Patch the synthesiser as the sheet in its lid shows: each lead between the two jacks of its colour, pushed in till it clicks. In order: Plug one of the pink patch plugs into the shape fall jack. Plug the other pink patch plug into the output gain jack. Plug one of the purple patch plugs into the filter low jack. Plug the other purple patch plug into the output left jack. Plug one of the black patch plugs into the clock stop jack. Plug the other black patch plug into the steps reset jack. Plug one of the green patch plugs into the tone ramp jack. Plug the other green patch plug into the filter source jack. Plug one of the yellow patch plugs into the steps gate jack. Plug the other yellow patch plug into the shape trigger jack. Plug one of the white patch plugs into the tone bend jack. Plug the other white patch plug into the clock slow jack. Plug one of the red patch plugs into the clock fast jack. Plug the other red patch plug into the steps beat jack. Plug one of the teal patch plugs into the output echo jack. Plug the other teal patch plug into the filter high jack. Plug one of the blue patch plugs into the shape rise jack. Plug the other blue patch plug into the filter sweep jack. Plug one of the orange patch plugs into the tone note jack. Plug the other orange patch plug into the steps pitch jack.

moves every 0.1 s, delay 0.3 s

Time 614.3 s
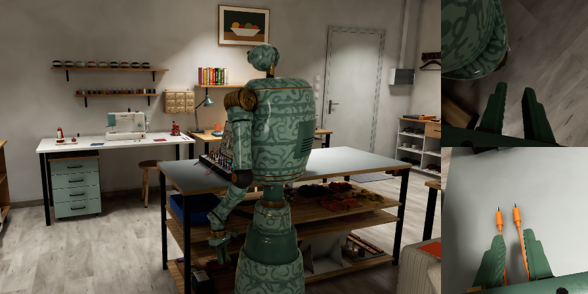C512 R607640796430564470461500592023e592567779 L511720620515598488439500421020e529607595

R474519491
R483520494
R491518496
R496513498
R498507499500500500477
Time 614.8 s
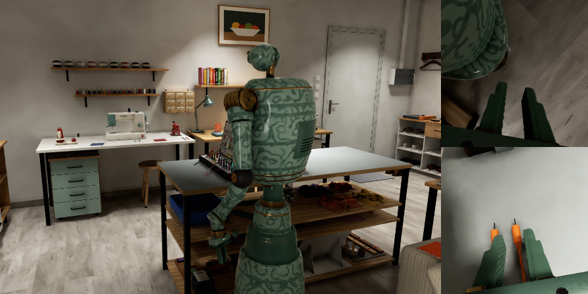C512 R594648791430564470460500592023e583572774 L511720620515598488439500421020e529607595

hold
R500501500
hold
hold
hold
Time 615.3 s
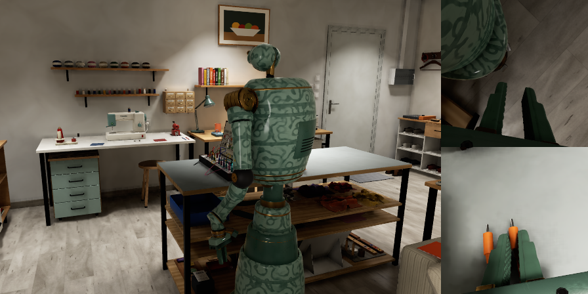C512 R592653790430564469460500592010e583575773 L511720620515598488439500421020e529607595

R503489501501501499500
R506477503502501496500
R512463507504500491500
R519451512506500487500
R524446515506501484500
R528445516507501482500
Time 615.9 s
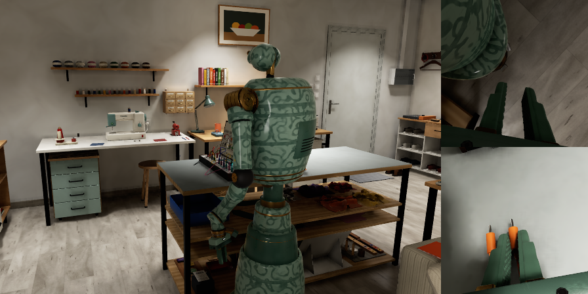C512 R594646791433568472461500592010e577568775 L511720620515598488439500421020e529607595

R529445517507501481500e482479500
R529445517507501480500
R530445518508501479500
R531446519508502478500
R532445519508502478500
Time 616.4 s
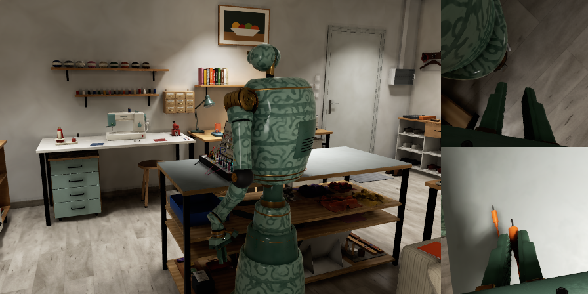C512 R608617800459590484463499593010e566554777 L511720620515598488439500421020e529607595

R533445519508501477500
R531443518508501477500e503501502
R529441516508501477500e507503503
R526439514508501477500
R522438512507500478500
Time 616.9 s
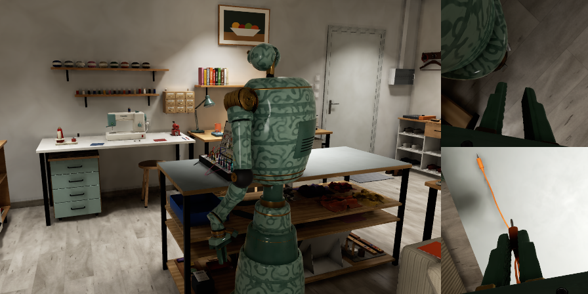C512 R625587810498600500466499594010e564550777 L511720620515598488439500421020e529607595

R517436509507499478500
R513434506507499479500
R509434503507499480500e509494505
R505433500506498481500e510492506
R501433497506498482500
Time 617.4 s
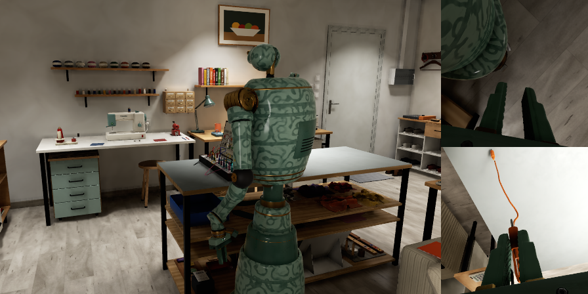C512 R637553817538591515465499594010e568547780 L511720620515598488439500421020e529607595

R497434495506498483500
R493434493506497484500
R490435491505496485500e503478503
R487436489505496486500e502475502
R485437487505497488500e499472500
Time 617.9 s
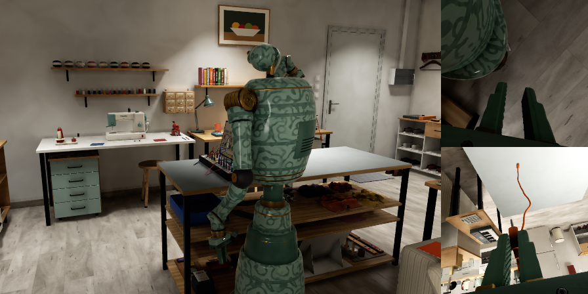C512 R637517816564572527462499592010e570538782 L511720620515598488439500421020e529607595

R482439485505496489500e497470498
R480442485504496490500e496469496
R482451486504497492500
R486462489503498494500
R493479495501498496500
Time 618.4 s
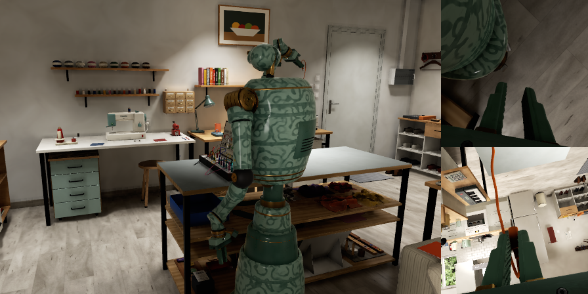C512 R629483809575553539455499589010e569522782 L511720620515598488439500421020e529607595

R498493499500499498500
hold
hold
hold
hold
